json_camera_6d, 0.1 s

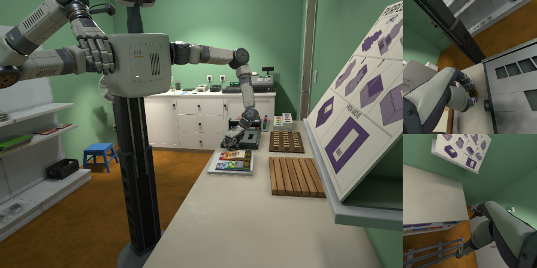R -281 -184 755, 5 95 29, 64 20 -74, 96, tips 15 -12 123, 21 106 124, 4 106 125, -13 107 122, -28 104 102. L 177 81 1532, 5 95 30, 100 -7 7, 19, tips 15 -29 124, 24 -63 125, 6 -63 125, -10 -40 66, -22 -39 59. Base. Camera 559, -5 -95 -29
{"right": {"position": [-0.281, -0.184, 0.755], "rotation": [0.768, -0.222, 0.601, 0.639, 0.199, -0.743], "gripper": 0.096, "thumb": [0.015, -0.012, 0.123], "index": [0.021, 0.106, 0.124], "middle": [0.004, 0.106, 0.125], "ring": [-0.013, 0.107, 0.122], "little": [-0.028, 0.104, 0.102]}, "left": {"position": [0.177, 0.081, 1.532], "rotation": [-0.082, -0.291, 0.953, 0.996, -0.068, 0.065], "gripper": 0.019, "thumb": [0.015, -0.029, 0.124], "index": [0.024, -0.063, 0.125], "middle": [0.006, -0.063, 0.125], "ring": [-0.010, -0.040, 0.066], "little": [-0.022, -0.039, 0.059]}, "base": [0.000, 0.000, 0.000]}

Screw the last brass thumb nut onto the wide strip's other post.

{"right": {"position": [-0.281, -0.183, 0.755], "rotation": [0.768, -0.222, 0.601, 0.639, 0.199, -0.743], "gripper": 0.096, "thumb": [0.015, -0.012, 0.123], "index": [0.021, 0.106, 0.124], "middle": [0.004, 0.106, 0.125], "ring": [-0.013, 0.107, 0.122], "little": [-0.028, 0.104, 0.102]}, "left": {"position": [0.178, 0.087, 1.534], "rotation": [-0.082, -0.290, 0.953, 0.995, -0.069, 0.065], "gripper": 0.005, "thumb": [0.016, -0.036, 0.122], "index": [0.024, -0.061, 0.124], "middle": [0.006, -0.061, 0.123], "ring": [-0.010, -0.040, 0.063], "little": [-0.021, -0.039, 0.057]}, "base": [0.000, 0.000, 0.000]}
